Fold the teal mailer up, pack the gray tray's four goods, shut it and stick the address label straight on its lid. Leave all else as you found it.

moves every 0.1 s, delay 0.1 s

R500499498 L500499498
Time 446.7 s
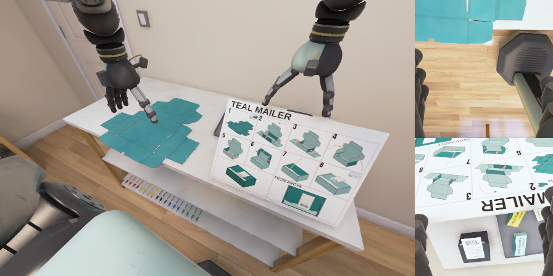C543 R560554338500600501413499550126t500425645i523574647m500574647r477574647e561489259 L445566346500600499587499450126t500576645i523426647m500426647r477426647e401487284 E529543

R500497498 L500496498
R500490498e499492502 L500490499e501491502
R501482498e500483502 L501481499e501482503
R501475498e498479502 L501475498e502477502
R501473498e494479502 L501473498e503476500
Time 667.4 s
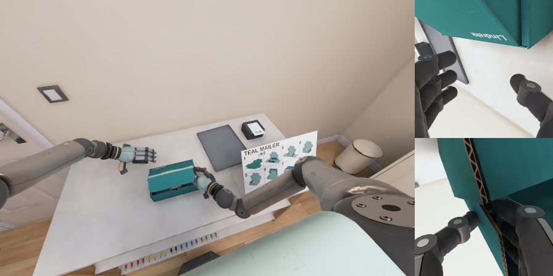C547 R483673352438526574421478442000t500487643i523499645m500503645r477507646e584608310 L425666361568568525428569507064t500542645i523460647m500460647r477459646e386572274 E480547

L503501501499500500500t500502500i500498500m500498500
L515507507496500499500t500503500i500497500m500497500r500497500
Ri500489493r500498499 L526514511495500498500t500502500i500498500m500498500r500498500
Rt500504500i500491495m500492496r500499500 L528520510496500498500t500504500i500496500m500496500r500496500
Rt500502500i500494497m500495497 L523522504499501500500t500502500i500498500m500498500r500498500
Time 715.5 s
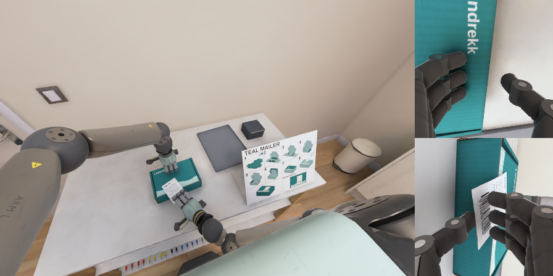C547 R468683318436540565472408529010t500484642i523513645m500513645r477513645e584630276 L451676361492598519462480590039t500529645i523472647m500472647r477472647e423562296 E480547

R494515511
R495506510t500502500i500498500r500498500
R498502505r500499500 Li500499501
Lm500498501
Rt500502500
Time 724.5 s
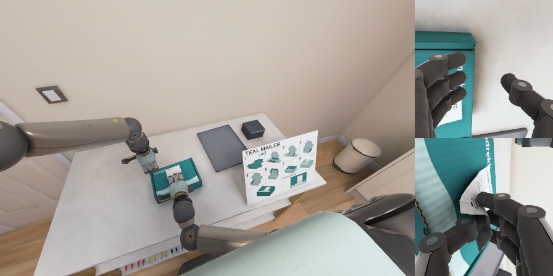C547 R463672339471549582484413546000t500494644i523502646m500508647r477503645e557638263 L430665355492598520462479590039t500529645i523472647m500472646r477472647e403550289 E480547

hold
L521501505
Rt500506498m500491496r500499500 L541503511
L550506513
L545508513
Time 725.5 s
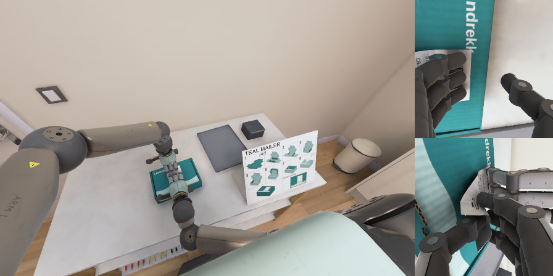C547 R463672339471549583484413546000t500494644i523502646m500508647r477502645e557638264 L451676361492598519462479590039t500529645i523472646m500472646r477473646e423562295 E480547

Lr500499500e504501501
hold
Lm500499501r500498501
Rt500505498m500492497 Li500498501
Rt500502499i500499500m500497499 L499504498r500497501
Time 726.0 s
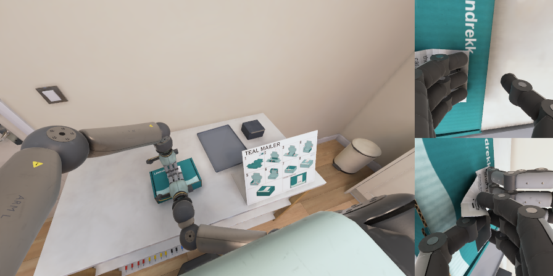C547 R463672340471549583484413546000t500494644i523502646m500508647r477502645e556638264 L451676361492598519462479590038t500529645i523474646m500474646r477474646e423561296 E480547

R500498498t500499500i500501500m500501500 Lm500498501
Rr500501500 L499505498i500497501m500497501
Rt500499500i500502500m500501500r500502500 Li500496502m500497502
Rt500499500i500502500m500502500 Lr500496502
Rt500497499i500504500m500503500r500504500 Lm500496502
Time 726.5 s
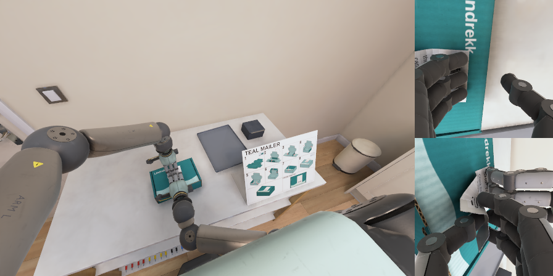C547 R463671340471549583484413546000t500492645i523503646m500509647r477503645e556638264 L451676361493598519462479590038t500529645i523474646m500474646r477473646e424561296 E480547

Rt500493499i500510500m500506499r500508500
Rt500492500m500504500r500508501 Li500495501r500495501
R500499499t500492500i500507501m500502500r500507501
Rr500504501 Lm500496501
Rt500493500i500504501m500502500r500505501 Li500495501m500496501
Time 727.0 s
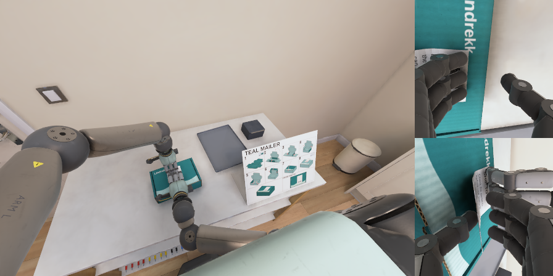C547 R463671339471549583484413546013t500483645i523512646m500514647r477512646e556638264 L451676362493598519462479590038t500529645i523473647m500473647r477473647e424561296 E480547

R500499499 Lr500495501
Rt500493500i500506500m500505500r500506501 Li500495501m500495501
R500499499i500504500r500504500 Li500494501
hold
Rt500496500i500504500m500503500r500504500 Lr500495501
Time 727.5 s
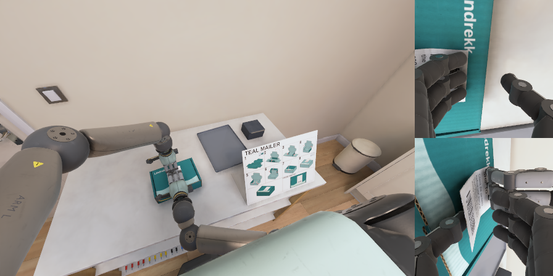C547 R463671339471549583484413546025t500475645i523518647m500518647r477518647e556638264 L451676362493598519462479590039t500529645i523473646m500472646r477472646e424561296 E480547

Rm500503500
R501499498t500498500 Li500494502
R502499495t500500499
R503499492t500502500
R504500490t500503499e502500499
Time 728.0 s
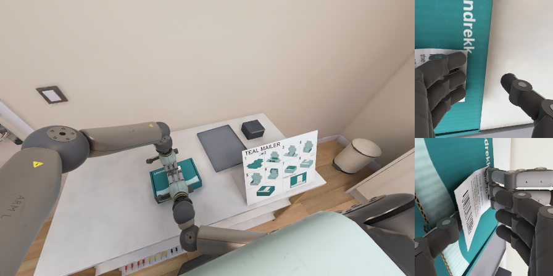C547 R463671338471548583484412546031t500472645i523521647m500521647r477521647e557638263 L451676361493598519462480590040t500529645i523471647m500471647r477471646e424561296 E480547

R504500490t500504499
R503499493t500504499 Li500497501r500499501
Rt500505499 Lm500500501
Li500499501m500501501r500501501
Rt500504499 Lr500502501
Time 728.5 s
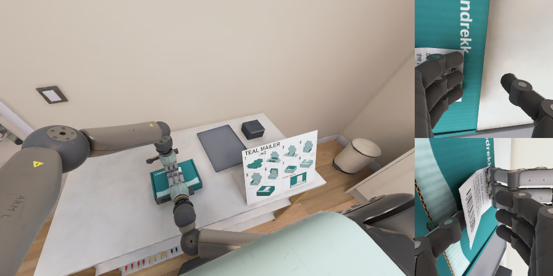C547 R464671336471548583484412545028t500475645i523521647m500521647r477521647e558638263 L451676361493598518462480590042t500529645i523469647m500469647r477469647e424561296 E480547

Rt500504499 Li500500501m500502501r500502501
R501500498499501499500 L498507500501500501500i500500501m500502501r500503501
R501499499494501497500t500502499 L497508501496500499500i500501501m500503501
R500499501488500495500 L497509501492500497500m500502500r500503500
R499499503485500494500t500499501 L496509502490500496500
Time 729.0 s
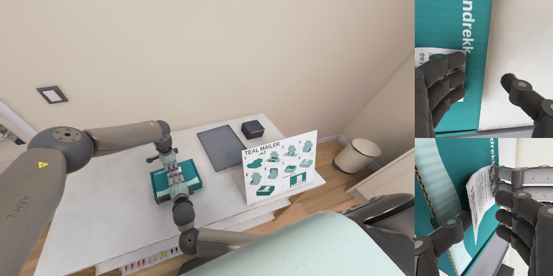C547 R464671336474557578481418553025t500479644i523521647m500521647r477521647e555639263 L451676362496599511462488592040t500529645i523472647m500472647r477471647e427563297 E480547

R499499503485500493500 L497509502490500496500i500499500m500501500r500502500e528524499
R499498502485500493500 Lm500501500r500502500e519520500
R499499501485500494500 L498507499499500500500
R499499501485500494500 L498506498
R499500501485500493500e477491528 Lr500502500
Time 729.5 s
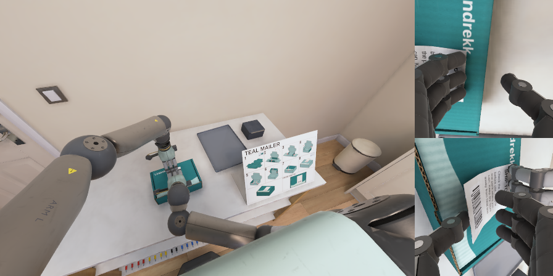C547 R464671337481579559473438574026t500477645i523521647m500521647r477521647e545637268 L451677362500600500462500592039t500529645i523472647m500472647r477472647e435569297 E480547

R498500501485500493500e481486544 Lm500501500
R498500502486500494500e493482552
R500500502491500496500
hold
R501499498 Li500500501
